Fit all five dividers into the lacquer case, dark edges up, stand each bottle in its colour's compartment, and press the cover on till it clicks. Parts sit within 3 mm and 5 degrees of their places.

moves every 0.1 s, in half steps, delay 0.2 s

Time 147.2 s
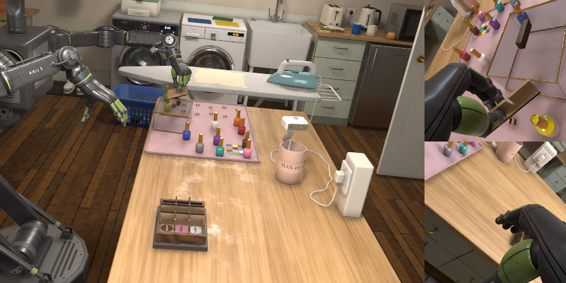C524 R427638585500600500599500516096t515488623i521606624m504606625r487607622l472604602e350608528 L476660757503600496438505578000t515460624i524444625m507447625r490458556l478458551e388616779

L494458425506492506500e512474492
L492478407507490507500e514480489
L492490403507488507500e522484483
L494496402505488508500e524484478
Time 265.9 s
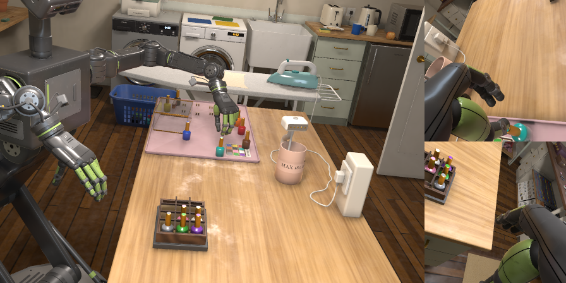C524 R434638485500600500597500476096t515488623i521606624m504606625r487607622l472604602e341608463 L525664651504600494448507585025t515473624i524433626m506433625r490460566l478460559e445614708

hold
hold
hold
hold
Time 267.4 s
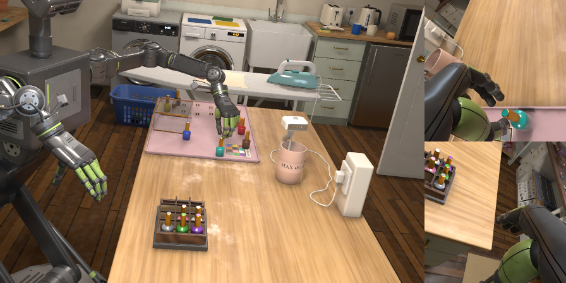C524 R434638485500600500597500476096t515488623i521606624m504606625r487607622l472604602e341608463 L525670652503600494449507586025t515473624i524433626m506433625r490460566l478460559e447615707

Lt500493499i499504499m500503499r500500499
Lt500502500i500499500m500499500r500500501
Lt500495499i500503499m500503499r500500499
Lt500499501i501503501m500504501r500500501
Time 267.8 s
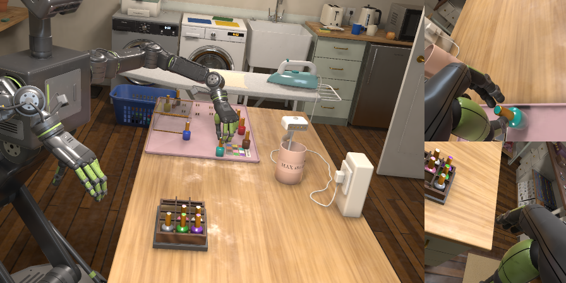C524 R434638485500600500597500476096t515488623i521606624m504606625r487607622l472604602e341608463 L525674652503600494449507586017t515469624i523437625m506436625r490460565l478460559e447615707

L499498498
Lt500498501i500504501m500504501
Lt500496500i500504500m500504500
Lt500495499i499505499m500503499r500500499
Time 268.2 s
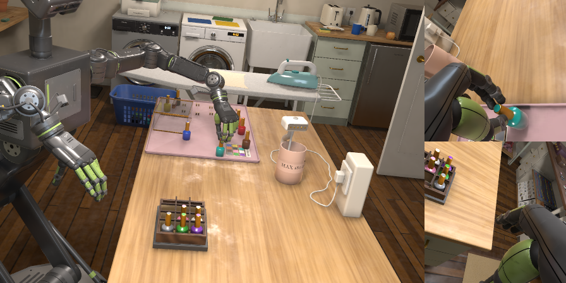C524 R434638485500600500597500476096t515488623i521606624m504606625r487607622l472604602e341608463 L525674652504600494449507586012t515467624i524440626m506440626r490460566l478460559e447615707

Lt501488496i499507497m500506497r500500497l501500498
L498492501t502483494i498509496m499507496
L498482501t502486495i498508497m500505497r500500497l501499497
L497472499t502489497m500504499r500500497
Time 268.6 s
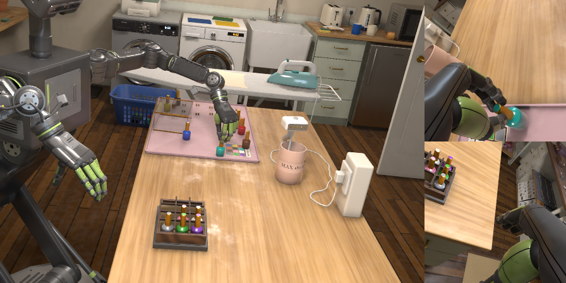C524 R434638485500600500597500476096t515488623i521606624m504606625r487607622l472604602e341608463 L525673652503600494449507586006t515464624i524442626m506444624r490460564l479460558e447615707

L497466499t502491497m500503499r500500497l500500498
L498470501r500500497l500500498
Lm500502499r500500497l500500498
Lt502492498i499508498l500499498
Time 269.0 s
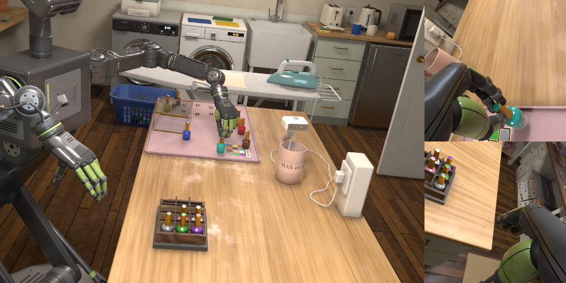C524 R434638485500600500597500476096t515488623i521606624m504606625r487607622l472604602e341608463 L525667652504600494449507586006t515464624i524442626m506445624r490460561l479460555e446615708

L499498498i499507498m500501500r500499497l500499498
Ll500499498
L499490498t501492498l500499498
L499478498t501494498i499505498r500499499
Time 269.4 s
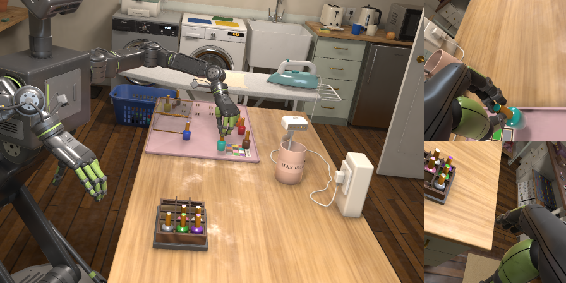C524 R434638485500600500597500476096t515488623i521606624m504606625r487607622l472604602e341608463 L525667652504600494449507586007t515465624i524442626m506444625r490459558l478459553e446615708

L496458491t501495498m500500499r499498500
L494438476500498500500t502495499m500499500l501501501
L490432454t502495499r500500501l501501502
L487438428500496500500t502492498i498506498m500502500r500500501
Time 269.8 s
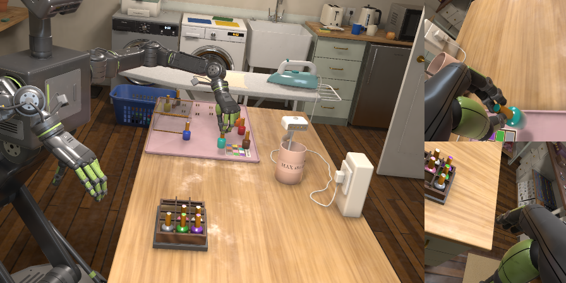C524 R434638485500600500597500476096t515488623i521606624m504606625r487607622l472604602e341608463 L525661650504600494449507585007t515465624i524442626m506444624r490458557l478458551e447614708

L483454408500494500500t502491497r500500499l500499500
L481470400500494500500
Re498500501 L481484398500494500500t502492498r500499498l500500499e541490468
L481492398498494501500t502493498m500501499l500500499e544488462
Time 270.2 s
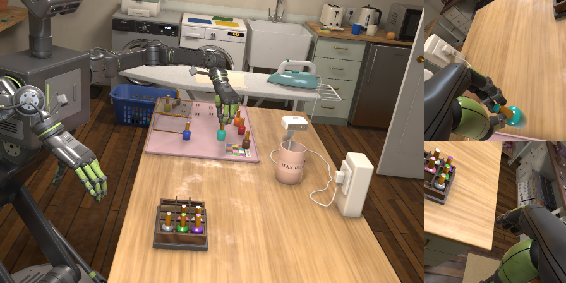C524 R434638485500600500597500476096t515488623i521606624m504606625r487607622l472604602e341608463 L523649634504600494446507584007t515465624i524442626m506444625r490458558l478458552e453613703

L480494396498494501500t502494498
L480498396500492500500r500500501
L480498396500492500500i499506498l501501501
L479496397500494500500t502492498
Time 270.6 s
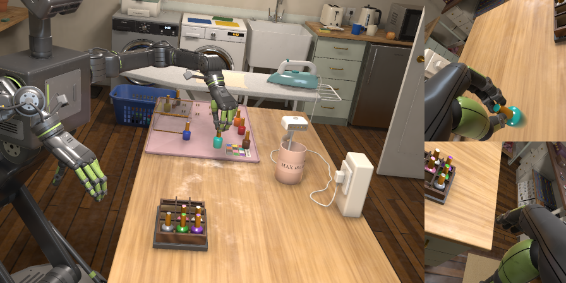C524 R434638485500600500597500476096t515488623i521606624m504606625r487607622l472604602e341608463 L519648611503600495441506581007t515465624i524442626m506444624r490457556l478458551e463611693

L480496399500494500500t502491498i499507498r500500499e548490431
L480498399500494500500l500499499e545486426
L481498398499492498500e542488421
L481496398499492498500e539490413
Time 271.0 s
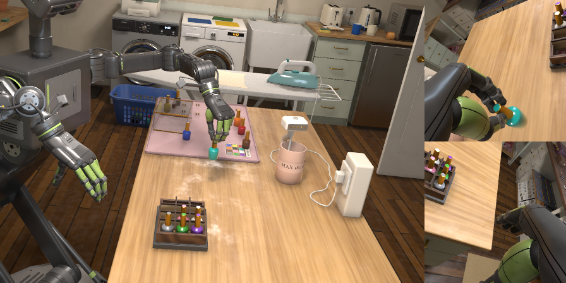C524 R434638485500600500597500476096t515488623i521606624m504606625r487607622l472604602e341608463 L515648584503600495437506577007t515465624i524442626m506444624r490457557l478459552e474609678

L481496398500494500500t502493498i498506498e533488407
L481498398500494500500t502494498m500501500
L481498400500494500500t502495498r500500501l501501501
L481494400497494499500
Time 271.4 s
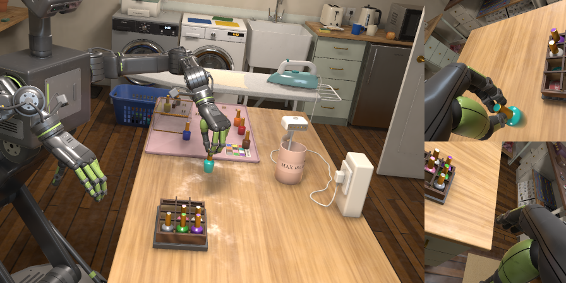C524 R434639485500600500597500476096t515488623i521606624m504606625r487607622l472604602e341608463 L511648561504600496433506574007t515465624i524442626m506444624r490457556l478458551e482606657

L483498404497494499500m501500500
L483500411500494500500t502492498i499507498m500501500e500492407
L487500432500494500500t502489497i499508497m500502499
L492500458499496498500t502488497i498509497r500500499l500499499
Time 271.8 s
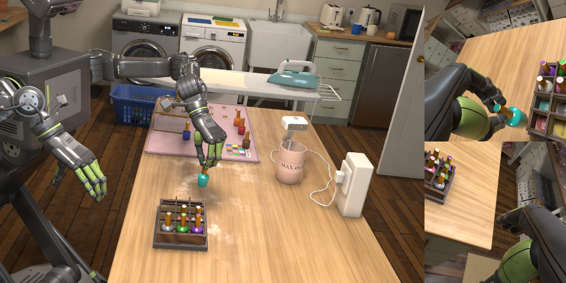C524 R434638484500600500597500476096t515488623i521606624m504606625r487607622l472604602e341608463 L508648539503600496429505571007t515465624i524442626m507444625r490457557l479459552e484605636

L494502480t502489497
Lt502490497i498507497
Lt502492497m500501499
Lt502495498i499505498m500499500
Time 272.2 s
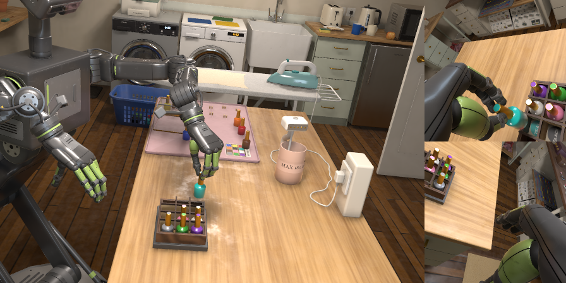C524 R434639484500600500597500476096t515488623i521606624m504606625r487607622l472604602e341607463 L507649532504600496428506569006t515465624i524442626m506445625r490457557l478458551e483605629

Lt502496499r500500501l500501501
Lt502493498i499507498m500501500
Lt502490497i498508497m500502499
L499496506t502489497i498509497m500503499r499500499l500499500
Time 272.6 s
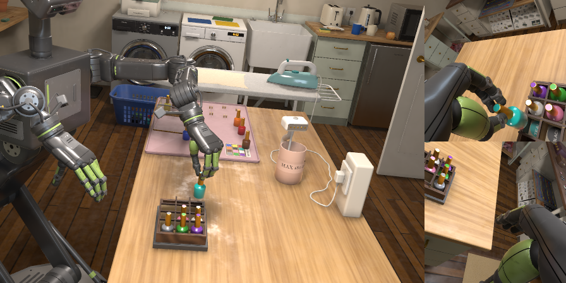C524 R434638484500600500597500476096t515488623i521606624m504606625r487607622l472604602e341607463 L507649533504600496428506569007t516465624i524442626m506444625r490458557l478459552e483605629

Ll500499499
hold
Lm500501500r500499499
Lt502491498i499508498
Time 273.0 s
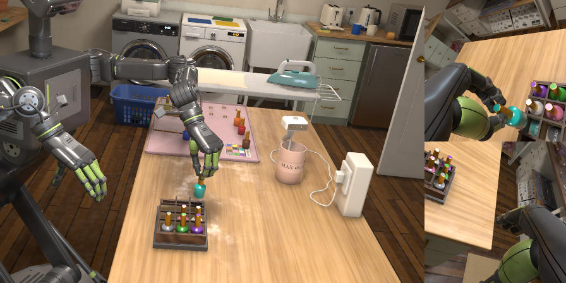C524 R434638485500600500597500476096t515488623i521606624m504606625r487607622l472604602e341607463 L507649533504600496428506569006t515465624i524442626m506445624r490458557l478458551e483605630

L499500503t501493498i499507498
L498512504m500501500
L497526507497500499500t501495498i498506498m499500500r500500501
L497540507496500498500t502496499i498505498m500499500r500501502l501501501
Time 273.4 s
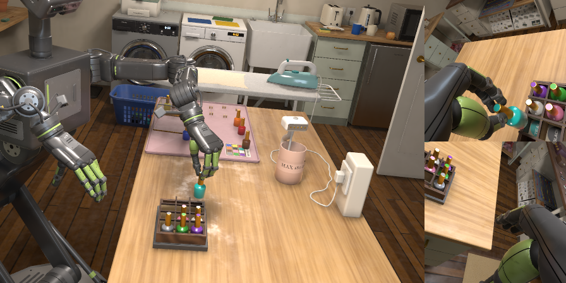C524 R434638484500600500597500476096t515488623i521606624m504606625r487607622l472604602e341607463 L506650533504600496428506569007t515465624i524442626m506444625r490457556l478458551e483606630

L498550508496500498500r500501503l501501502
L500548507i499505498l501501503
L498540504t502493498m500501500e501520502
L498540501498500501500l501500500e500516496
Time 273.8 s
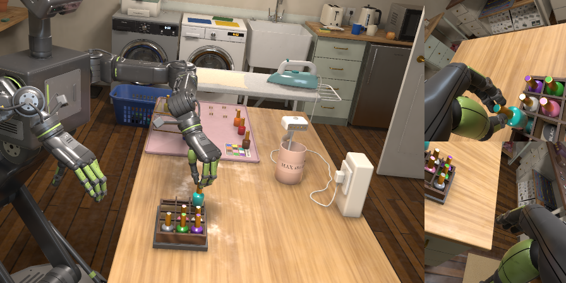C524 R434638485500600500597500476096t515488623i521606624m504606625r487607622l472604602e341607463 L506659534505600493428508569008t515466624i524442626m506443625r490458558l478459552e484612632

L498544501t501492497i499506498m500502499r500500499l500500499
L499536503t501492498r500500498
L499528503l500499499
L499514503t502490497i498507497m500502499r500499498l500499499
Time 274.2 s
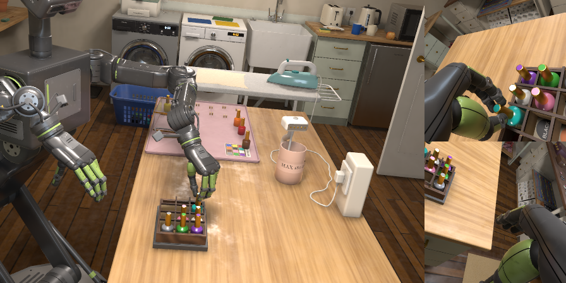C524 R434638484500600500597500476096t515488623i521606624m504606625r487607622l472604602e341607463 L506669534504600493428508569007t515465624i524442626m506444625r490458559l478459553e483617631

Ll500499499
Lt502489497i498508498m500503499l500500499
Lt502488496i498509497r500500499
Lt502491497i499507498
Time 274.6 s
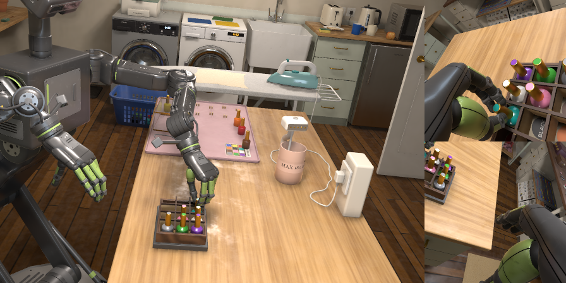C524 R434638485500600500597500476096t515488623i521606624m504606625r487607622l472604602e341607463 L506671534505600492428509569007t515464624i524442626m506444625r490457557l478458551e483618631

Lt501497499i500502499m500501500
Lt500501500i500499500m500499500r500500501
Lt500503500i500496500m500496500
Lt500505500i500495500m500494500
hold
Lt500502500m500496500l500500501
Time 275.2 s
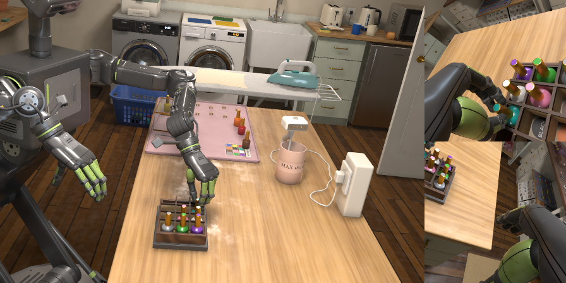C524 R434639484500600500597500476096t515488623i521606624m504606625r487607622l472604602e341607463 L506672534505600493428508569013t515467624i524438626m507441625r490457557l478459551e483618631

Lt500501500m500497500r500502504
Lr500501504l501502505
L499486503r500502506l501501503
L500472504r500501505l501502505
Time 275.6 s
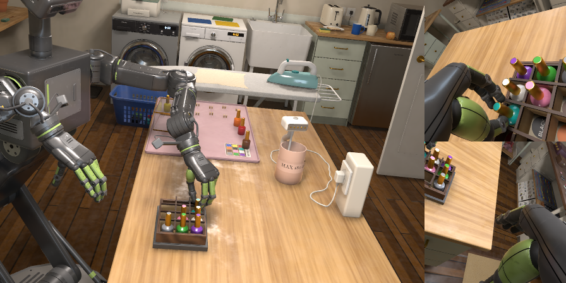C524 R434638485500600500597500476096t515488623i521606624m504606625r487607622l472604602e341607463 L506672534505600493428508569018t515470624i524436626m507437625r490458559l478459552e483618631

L503460515r500502503l500501504
L507456529t500503500i499497499m500497500r500500502
L516466558r500500502
L527482585i500497500l501500501e502488577
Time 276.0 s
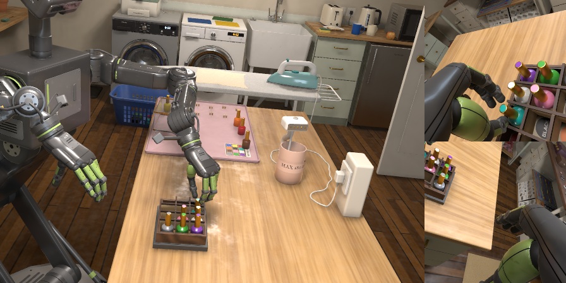C524 R434639484500600500597500476096t515488623i521606624m504606625r487607622l472604602e341607463 L507664537505600493428509569020t515470624i524436626m507436625r490460565l478461558e484614635

L531492599500500500500r500500501e497492588
L531496599e492498586
L530500597e486500585
L529498596e481500581
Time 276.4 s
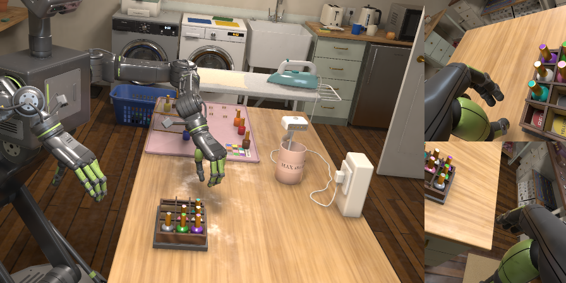C524 R434638485500600500597500476096t515488623i521606624m504606625r487607622l472604602e341607463 L514662557505600493428509569025t515473624i524433626m507433625r490460566l479461559e483613654

L531498599e477500579
L531500599e473500577
L531498599502500499500e470500572
L533498598e469500566
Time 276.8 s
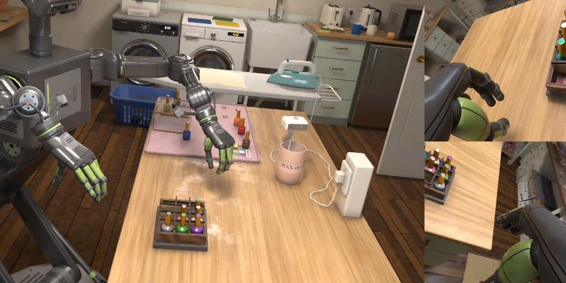C524 R434639485500600500597500476096t515488623i521606624m504606625r487607622l472604602e341607463 L520662575505600493428508569025t515473624i524433626m507433625r490460566l479461559e477613672

L533498598e466502562
L530498597e466502558
L530498597e465502553
L533498598e467502548
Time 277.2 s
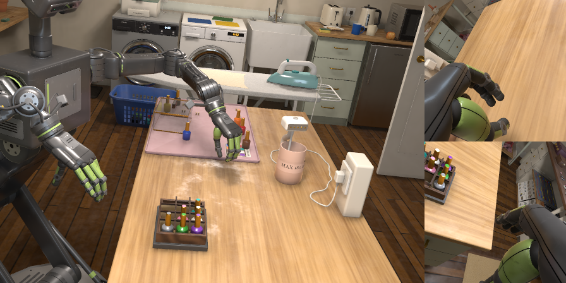C524 R434639485500600500597500476096t515488623i521606624m504606625r487607622l472604602e341607463 L527662597505600494428508569025t515473624i524433626m507433625r490460566l479461559e470613686

L531498596e468502540
L531498596e471500536
L531498596
L530498597502500499500
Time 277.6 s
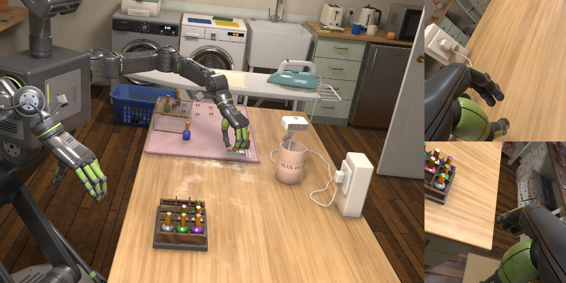C524 R434638485500600500597500476096t515488623i521606624m504606625r487607622l472604602e341608463 L535662621505600494428508569025t515473624i524433626m507433625r490460566l479461559e462613695

L530498597
L530498597
L531498596
L530500595
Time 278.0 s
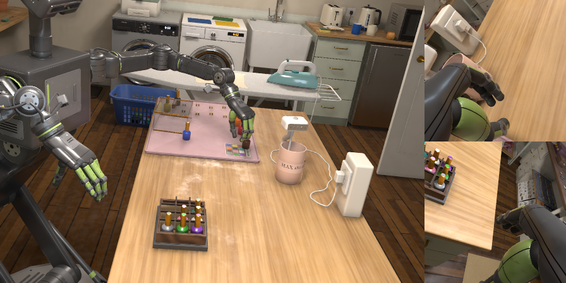C524 R434638485500600500597500476096t515488623i521606624m504606625r487607622l472604602e341607463 L542662643505600494428508569025t515473624i524433626m507433625r490460566l479461559e457614700

L530502597
L529504596
L528508587502500499500
L523512573e519498485
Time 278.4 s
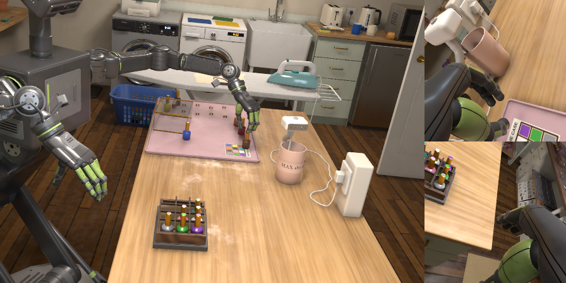C524 R434638485500600500597500476096t515488623i521606624m504606625r487607622l472604602e341607463 L548663662505600494428508569025t515473624i524433626m507433625r490460566l479461559e457616699

L514512548e513498487
L509510528
L502508511
hold
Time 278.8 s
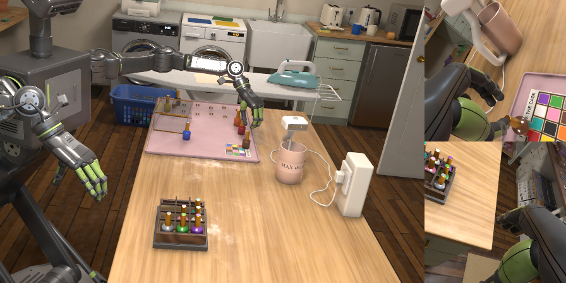C524 R434638485500600500597500476096t515488623i521606624m504606625r487607622l472604602e341607463 L553666676505600494429508570025t515473624i524433626m507433625r490460566l479461559e460616697

hold
hold
hold
hold
hold
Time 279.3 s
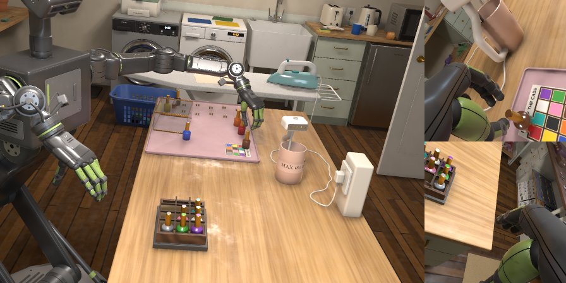C524 R434638485500600500597500476096t515488623i521606624m504606625r487607622l472604602e341607463 L553667676505600495429508570025t515473624i524433626m507433625r490460566l479461559e461616696

L496496498
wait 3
L496510498
L496524498503498501500i500501500
L496530498t500496499i499503499m500502499r500500499
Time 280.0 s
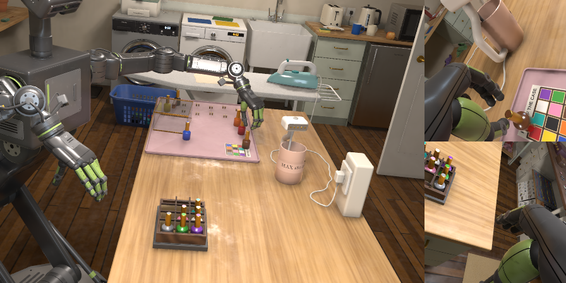C524 R434638485500600500597500476096t515488623i521606624m504606625r487607622l472604602e341607463 L552667676505600495428508569025t515473624i524433626m507433625r490460566l479461559e460617697

L499526498500500500500t500498501i500503500m500503501r499500500
L499514498t500494499i499503499m500502499r500500499l500500499
L497502499t501488497i499506498m499505498r500500497l500500498
Lt500501500i500500501m500501500r501500500l500500501
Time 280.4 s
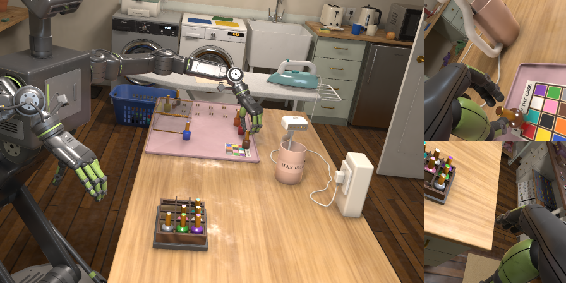C524 R434638485500600500597500476096t515488623i521606624m504606625r487607622l472604602e341607463 L552674676505600496428507569020t515471624i524435625m507435625r490460566l479461559e461618696

Lt500500501i501502501m500502501r500500501l500500501
Lt499507502i501496501m500501502
Lm500504501
Lt500503500m500504500
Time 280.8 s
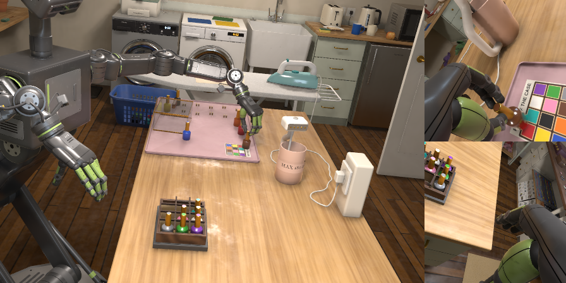C524 R434638485500600500597500476096t515488623i521606624m504606625r487607622l472604602e341607463 L552674676505600495428507569016t515468624i524438626m506438625r490460566l479461560e460618696

Lt500496499i500503499m500501499
Lt501487497i499508499m500503498r500500498l500499498
Lt500495500i500505500m500502500r500500501l501500500
Lt500498501i500503501r500500501
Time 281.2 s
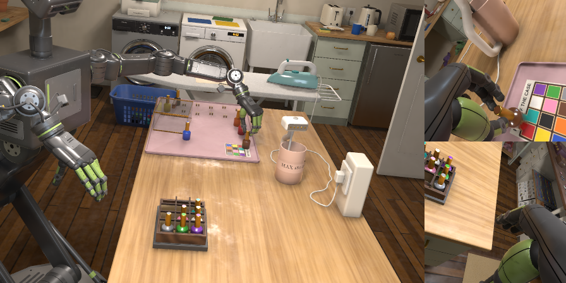C524 R434638485500600500597500476096t515488623i521606624m504606625r487607622l472604602e341607463 L552674676505600495428507569016t515469624i524436625m506441625r490460566l479461560e460618696

Lt501500500i500500499m500501500r500500501l500500501
Lt501490496i499503498m500503498r500500497l500499498
Lt502488496i499504498l500500497
L497488499t501490496r500500497l501500497
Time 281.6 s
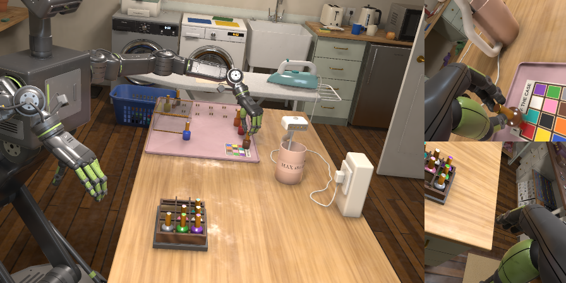C524 R434638485500600500597500476096t515488623i521606624m504606625r487607622l472604602e341607463 L552674676505600495428507569009t515465624i524439625m506443625r490460566l479461559e460618696

L497476499t501491497i499506498m500505498r500500497l501499498
L497468499i499507498r500500497l501499498
L498464501l500500498
L498474501t500491497r500500497l500500498
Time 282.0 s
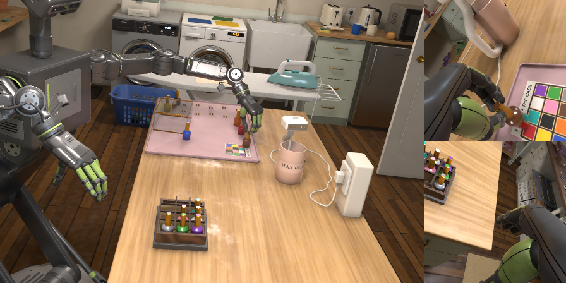C524 R434638485500600500597500476096t515488623i521606624m504606625r487607622l472604602e341607463 L552671676505600496428507569007t516463623i524439625m507443624r490460562l479460556e460617697

hold
Lr500499497l500499498
hold
L497494499
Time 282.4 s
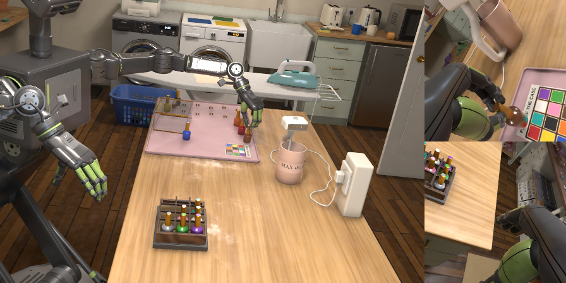C524 R434638485500600500597500476096t515488623i521606624m504606625r487607622l472604602e341607463 L552667676505600496428507569006t515463623i524440625m507444624r490460559l479460554e460617697

L496484498r499499499l500499498
L496470493
L490450480
L482436464i499505499r500499499
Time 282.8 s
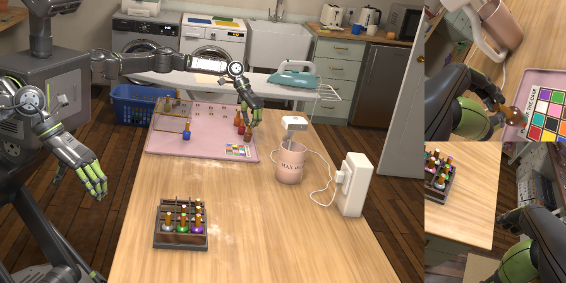C524 R434638485500600500597500476096t515488623i521606624m504606625r487607622l472604602e341607463 L552663675505600495428507569006t515463623i524440625m507444624r490459557l478458551e460616697

L471436440
L462448422
L457462408t501489497i499507498m499505498r500499499
L456474407t501487496m499506498e493488504
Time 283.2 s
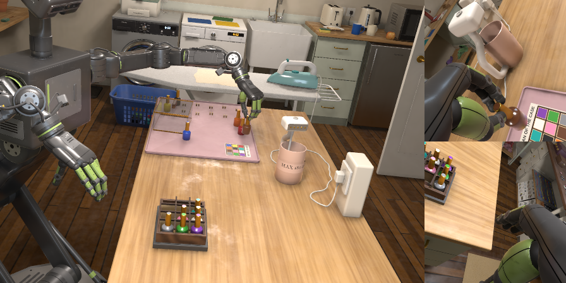C524 R434638485500600500597500476096t515488623i521606624m504606625r487607622l472604602e341607463 L546651661505600496428507569006t515463623i524440625m507443624r490458556l478458551e456613700

L457484404t501485495i498508497m499507497e499486498
L457490404t501484494i498509497e507494496
L457496404t501484494i498510497m500506497e512500490
L456496402499502503500i498511497e518494484
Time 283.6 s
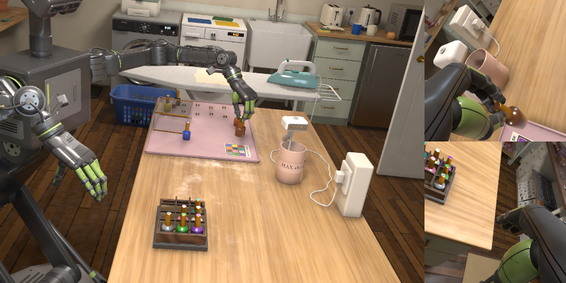C524 R434638485500600500597500476096t515488623i521606624m504606625r487607622l472604602e341608463 L537648639505600496428507569005t515462623i524439625m506445624r490457556l478458551e456611701

L455498405
L455498405
L455498405t501487495i498510496m500505498
L455498405t501489496i499509497m500504499
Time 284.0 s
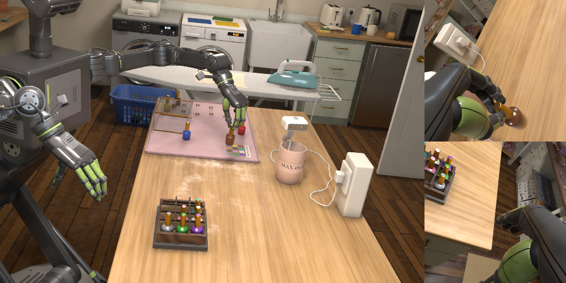C524 R434638485500600500597500476096t515488623i521606624m504606625r487607622l472604602e341608463 L529648621504600496428506569004t515462623i524439626m506446624r490457556l478458551e460610697

L457498404t500491497i499508497m500503499
L458498406i499507498e538490452
L456498407t500491497e537486447
L456496407i498506498m500502499e540486436
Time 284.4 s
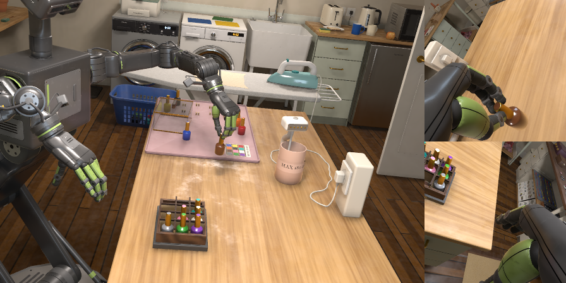C524 R434638485500600500597500476096t515488623i521606624m504606625r487607622l472604602e341608463 L520649599504600496428506569005t515462623i525440625m506445624r490457556l478458551e468608687

L455496405t500492497e539490432
L455498405e536488427
L456500407
L456498407t501491497
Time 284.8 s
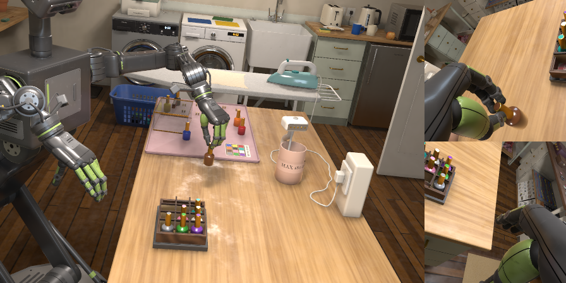C524 R434639485500600500597500476096t515488623i521606624m504606625r487607622l472604602e341608463 L510648578504600496428506569005t515463623i524440625m506445624r490457556l478458551e477606673

L456496407
L456498407t501490497i499507498m500503499
L459498407e513488406
L459498407e506486403
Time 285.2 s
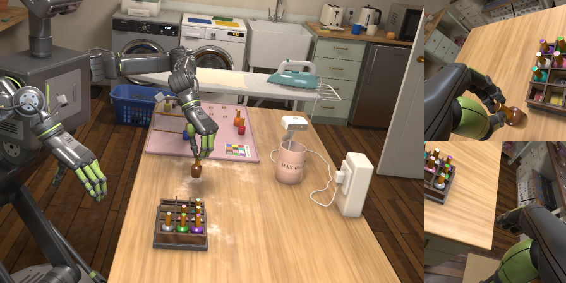C524 R434638485500600500597500476096t515488623i521606624m504606625r487607622l472604602e341608463 L501648556504600496428506569005t515463623i524440625m506445624r490457556l478458551e483604653

L457498408t501489496m500504498
L456498410t501491497m500503498
L460498416
L468500428t500492498m500502499
